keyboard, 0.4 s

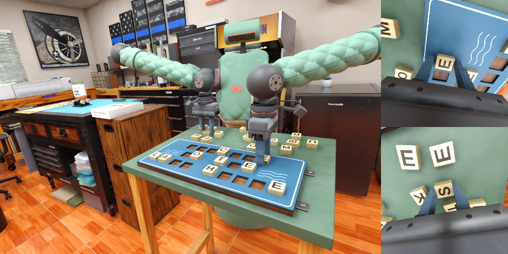R 47 276 802, 0 100 0, -79 0 61, 35. L 183 265 500, 0 100 0, -58 0 -81, 46. Base. Camera 297, -3 30 95, 100 10 0

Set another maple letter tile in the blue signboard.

R> r20 s4 q1 x11 L> d2 r16 w1
